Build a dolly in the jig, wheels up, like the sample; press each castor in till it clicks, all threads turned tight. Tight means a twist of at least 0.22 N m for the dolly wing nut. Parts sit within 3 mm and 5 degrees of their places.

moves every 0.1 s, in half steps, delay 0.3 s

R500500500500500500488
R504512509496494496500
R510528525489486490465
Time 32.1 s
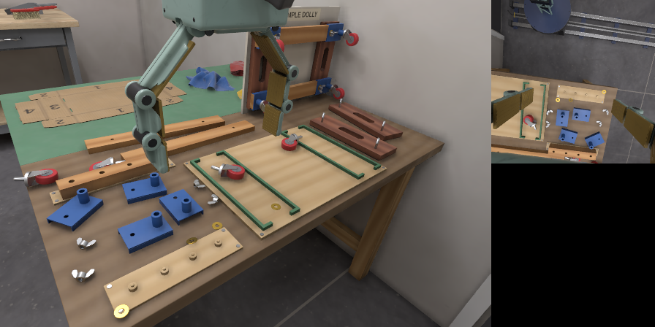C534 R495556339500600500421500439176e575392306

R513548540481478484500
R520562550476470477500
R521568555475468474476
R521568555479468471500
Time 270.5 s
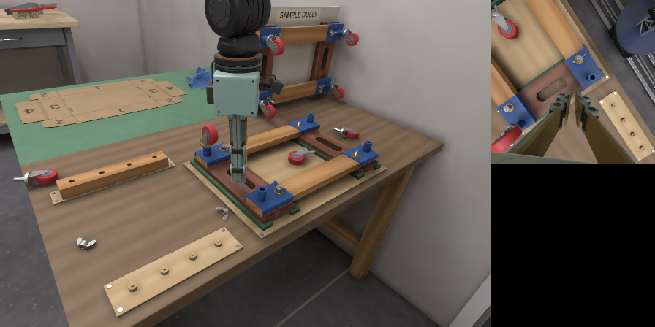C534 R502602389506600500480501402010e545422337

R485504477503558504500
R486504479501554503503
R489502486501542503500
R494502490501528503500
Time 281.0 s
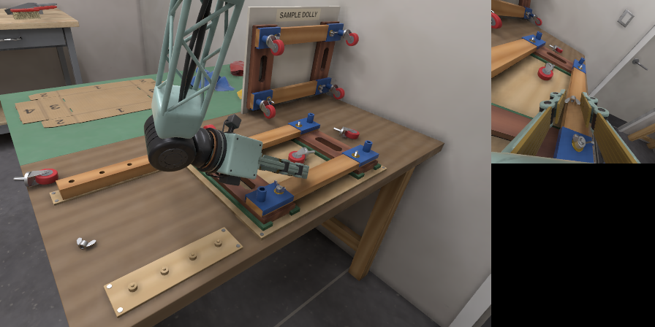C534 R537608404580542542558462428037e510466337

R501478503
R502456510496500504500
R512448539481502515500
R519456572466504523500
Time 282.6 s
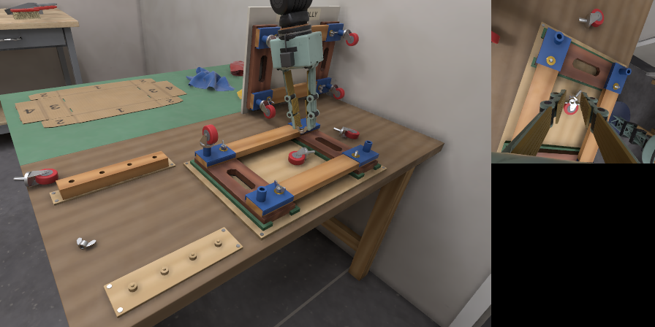C534 R551597458519597483574475437037e571452377

R517516573493526546500
R512522548495518531500
R504516522500510518500
hold
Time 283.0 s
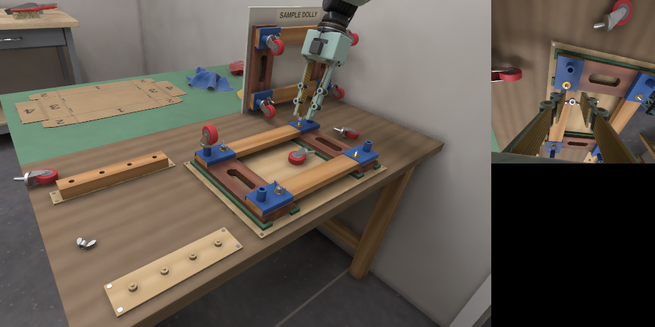C534 R556598481472592471564495424037e601477397

R500502500
hold
hold
hold
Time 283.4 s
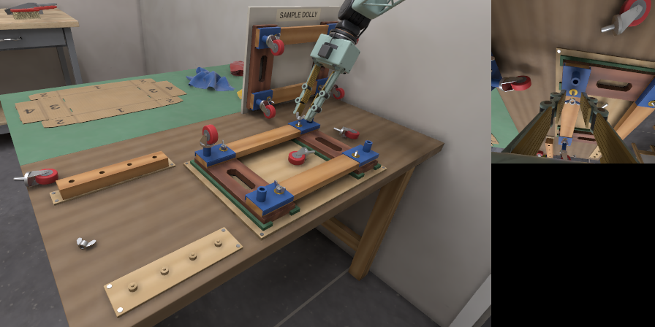C534 R557600484463589472561501421037e606481399

R499478497501500498500
R496456491503500495500
R488452479510500485500
R480468463517500475500
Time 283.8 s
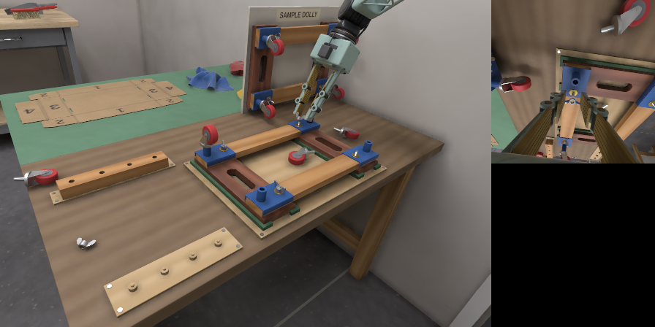C534 R557599483464589472561500421037e605479399

R473478451523500467500
R472484444526500462500
R467492436529498456500
R464496430531498453500
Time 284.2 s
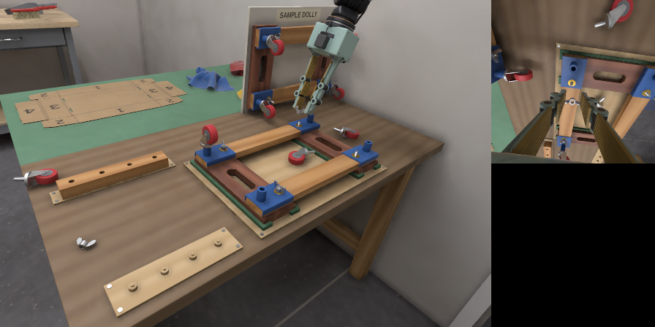C534 R553592476476596483560501420037e597456388

R463494432531500455500
R464496437531500457500
R467500441527500460500
R466500443524500461500
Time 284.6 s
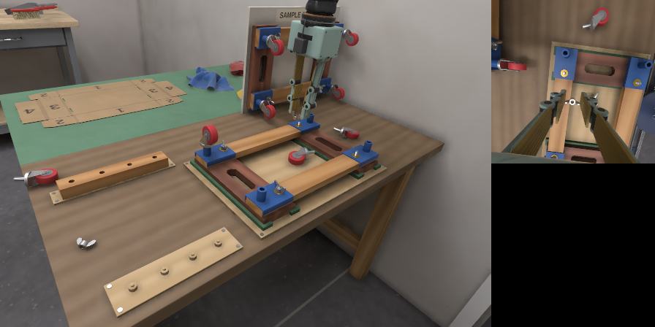C534 R547591464502600503561501420037e583439375

R466500438525500459500
R465500436529500456500
R461502431534500454500
R458504427536500451500
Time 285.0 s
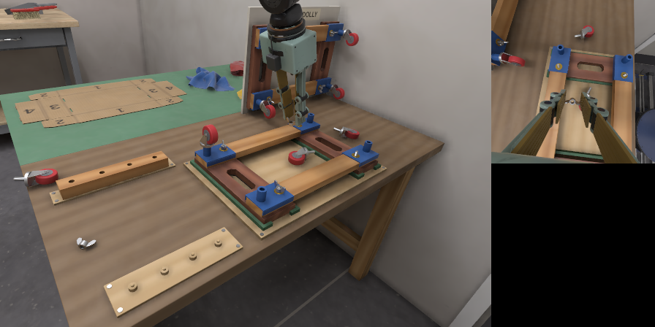C534 R540590451528593523561501421037e564431359

R460516428536502451500
R462536434534502454500
R466558443530500459500
R474582458522500471500
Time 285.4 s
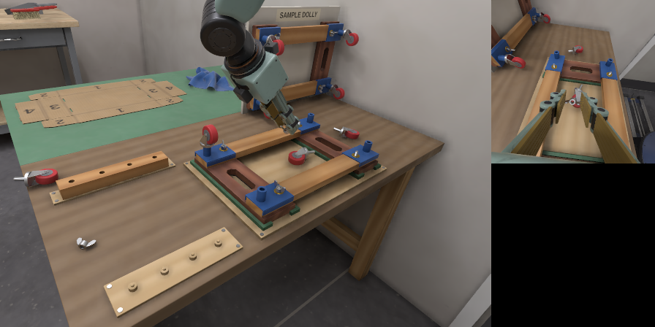C534 R532591433557569545561501421037e534440344

R486596475513500482500
R495582488506500492500
R497556496
R500532500
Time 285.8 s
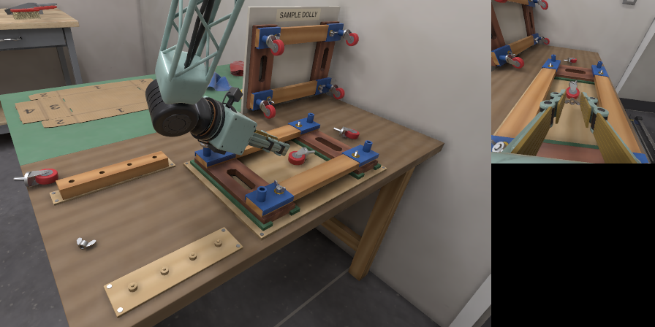C534 R526607424570546554561500421037e513466341

R502522501
R501514498
R500512500
R502512501
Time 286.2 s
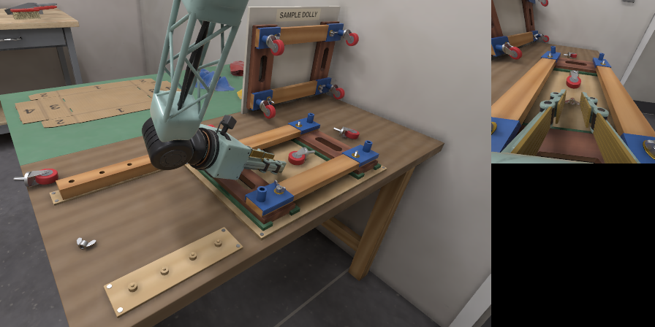C534 R526616424571545555561500421037e510474342

hold
hold
R500500500500500500500
hold
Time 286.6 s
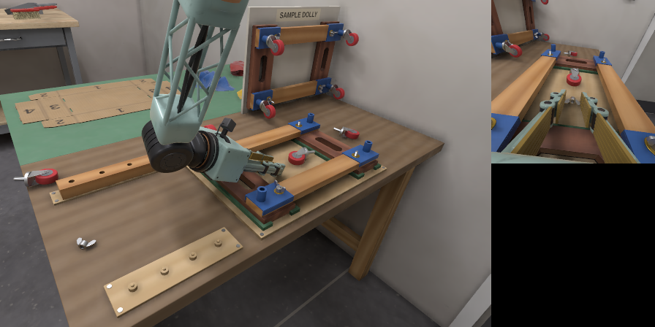C534 R525617423571545555561500421037e510475342

hold
hold
hold
R500500500500500500515
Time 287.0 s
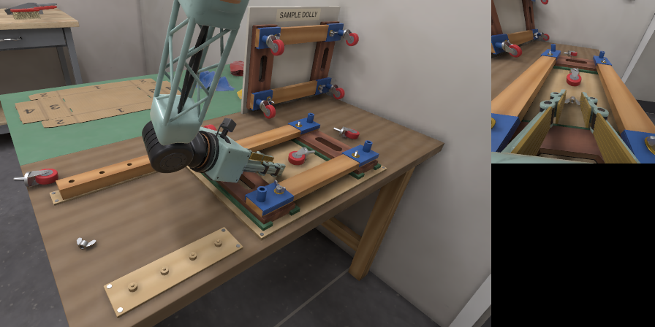C534 R526617423571545555561500421037e510475342

hold
hold
hold
hold
hold
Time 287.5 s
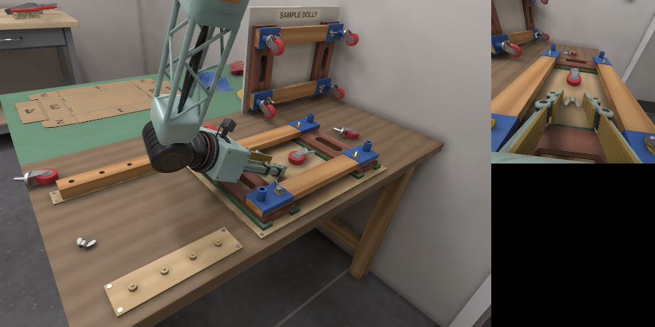C534 R526617423571545555561500421052e510475342

hold
R502478501
R504454502499502502500
R504422502496506504500
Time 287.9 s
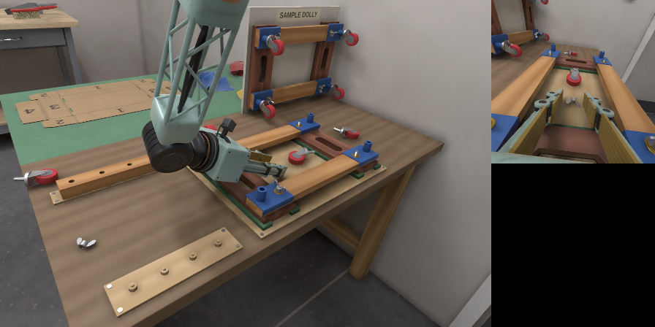C534 R526617423571545555561500421052e510475342

R504406502494514508495
R506412501488532519500
R505438503483550529491
R506468505483556534500
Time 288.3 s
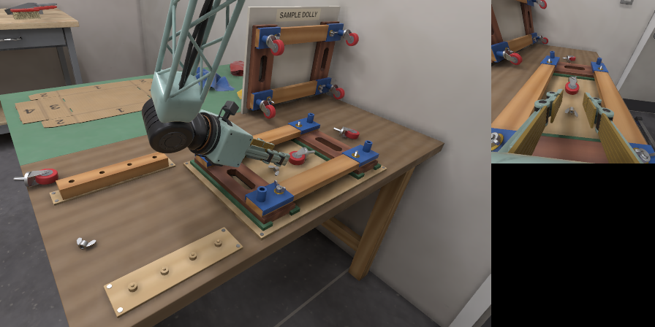C534 R526605424571547552559500419052e513466341

R505490503486558538496
R505502503489556539500
R505502503494556539496
R505502503500556540500
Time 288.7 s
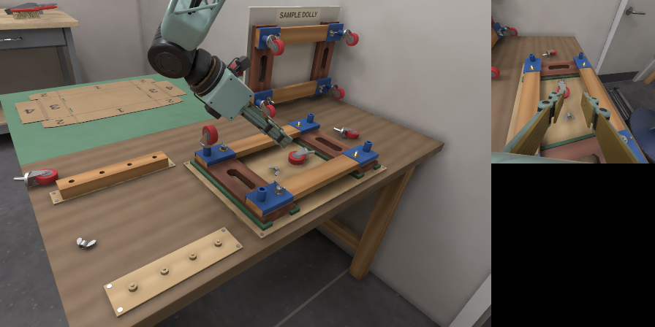C534 R527593424570570517523501403039e529452349

R504502504503556542496
R505502503506556541500
R505500503511556541496
R503502504515556541500
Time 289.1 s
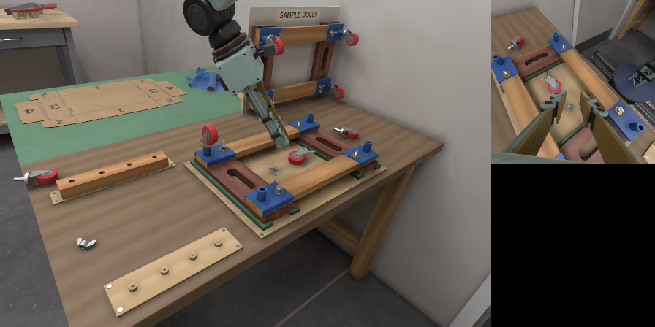C534 R528593424548587492482501402031e544446358

R504502504519556539496
R504510504520554535500
R504520504522550531500
R505530503518536522500
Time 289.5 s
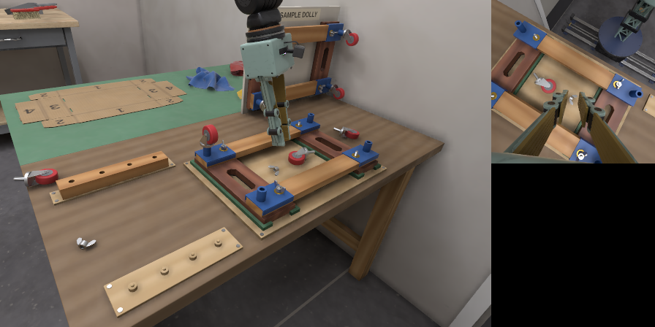C534 R529594425522597488447502415024e556437359

R502536501510522512500
R499526502504510504500
R500510500
hold
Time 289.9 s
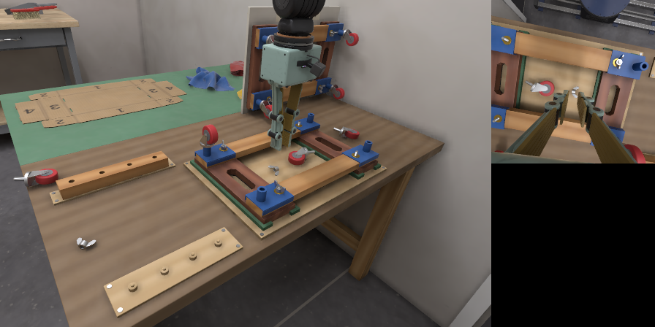C534 R530599426501600499423500436023e567426358

hold
hold
hold
R500522500
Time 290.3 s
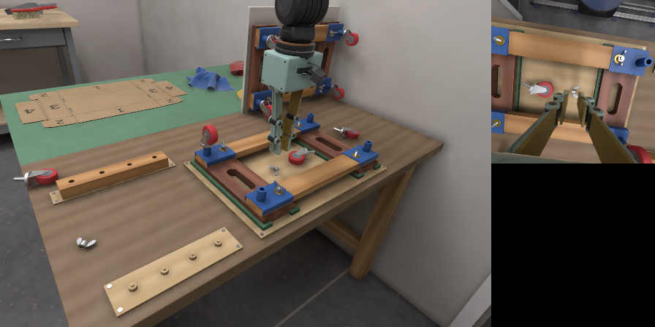C534 R530601426500600500422500438023e567427358

R498544499500498500500
R498558499
R498556499502498501500
R500544500
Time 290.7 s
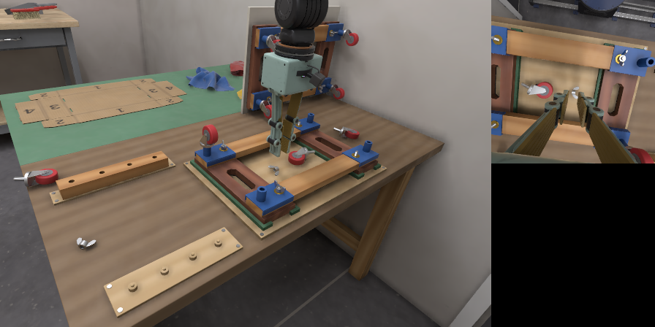C534 R530604426500600500422500438023e567428359

R500530500
R501512498
R500506500
hold
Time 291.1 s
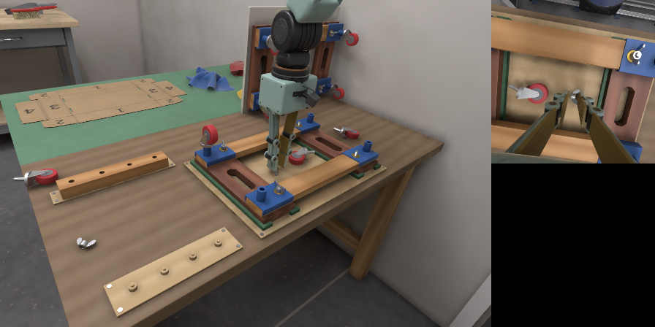C534 R530616426500600500423500437023e564436364

R500500500500500500477
hold
hold
hold
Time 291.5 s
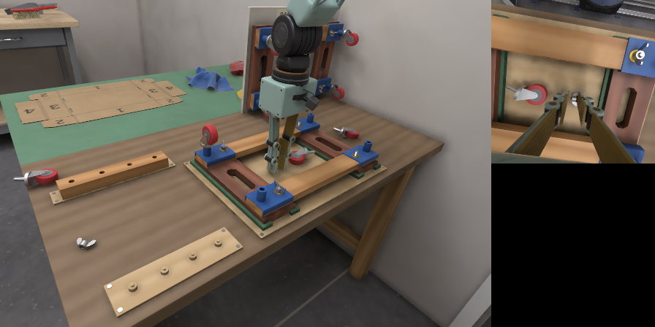C534 R530616426500600500423500437023e564437364

hold
hold
R500500500
hold
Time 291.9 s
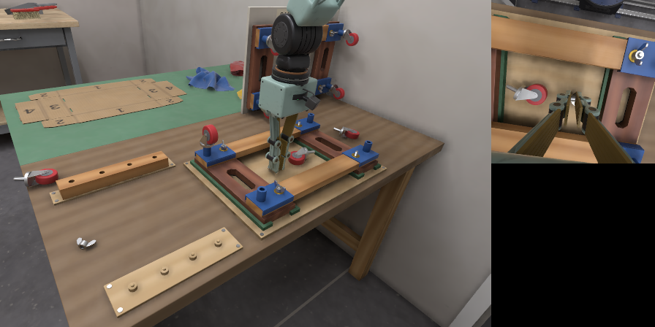C534 R530616426500600500423500437011e564437364

hold
R500476500
R503450495498500499500
R513424478488500492500
R525422459479502483500
R540448435467506472500
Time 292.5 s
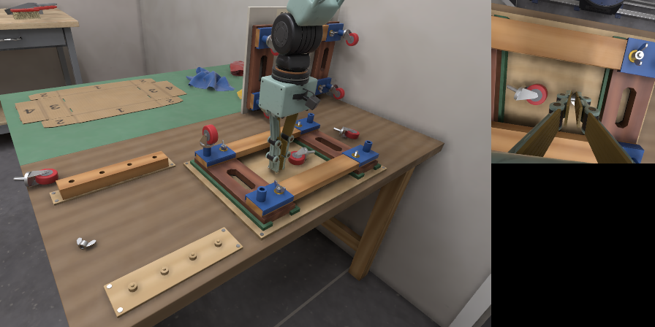C534 R530613426500600500423500437010e565433362

R546482422461506467500
R536514437465504471500
R522522460474502480500
R510524480
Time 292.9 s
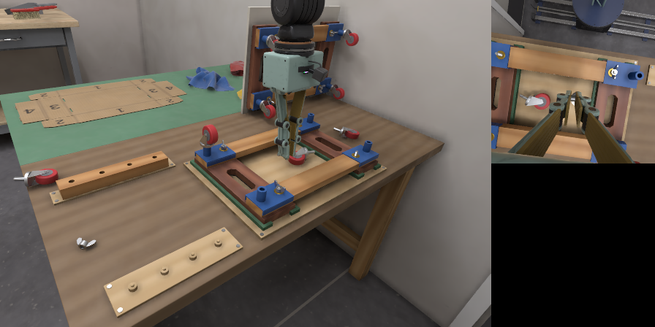C534 R536599415512598485421501439010e565430359

R504520493
R501514498
R500514500500502500500
hold
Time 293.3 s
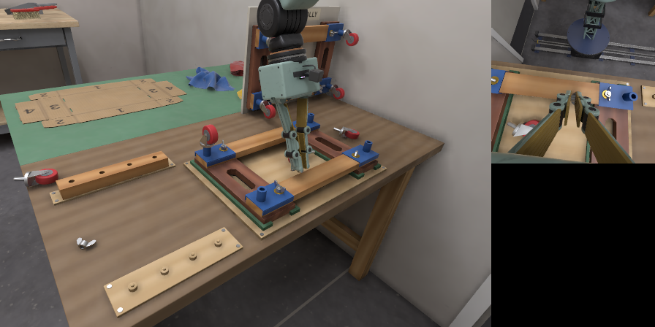C534 R541604407523592470420501440010e561438364

R500502500500500500500
hold
hold
R500500500500500500510
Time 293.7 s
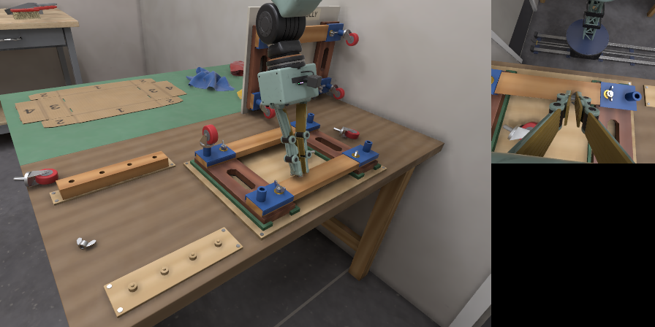C534 R541606407523592470420501440010e561440364

R500500500500500500504
hold
hold
R500500500
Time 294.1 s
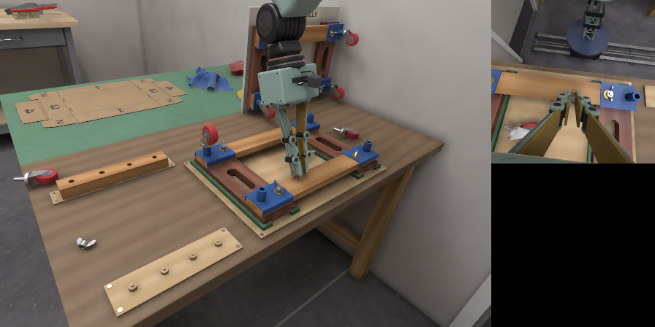C534 R541606407523592470420501440013e561440364

R500496500
R500490500
hold
hold
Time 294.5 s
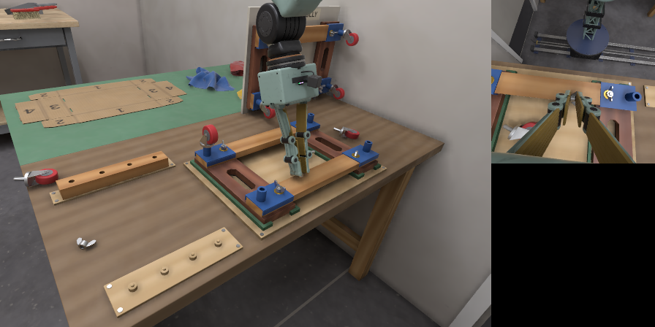C534 R541606407523592470420501440015e561439364

R500500500
hold
hold
hold
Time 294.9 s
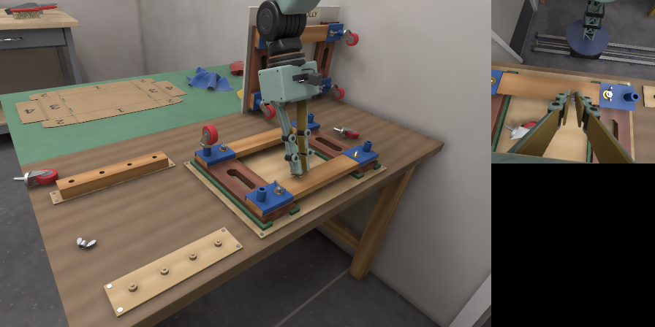C534 R541604407523593470420501440015e561439364

R500476500500500500505
R498454499498496499508
R494448495490478502500
R488466492481460502512
R485486490476450499500
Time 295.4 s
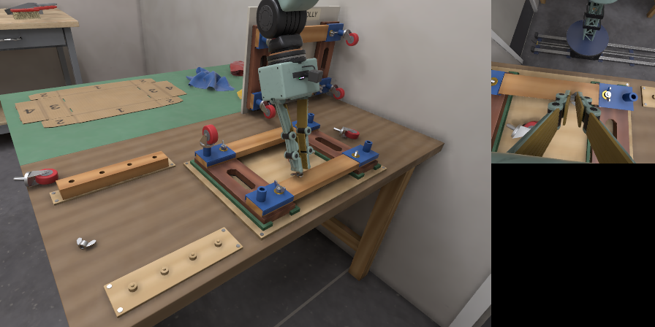C534 R541599407524592470421501439015e562436362

R483500489473446495503
R484510492475446492500
R485512490477448488504
R484510487478448487500
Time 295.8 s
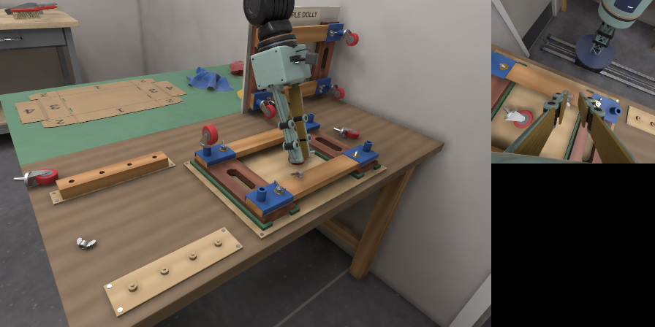C534 R538594405532589466442490419030e558437361

R483512489481448484504
R485510490483448480500
R485508490486448479504
R482510491488450479500
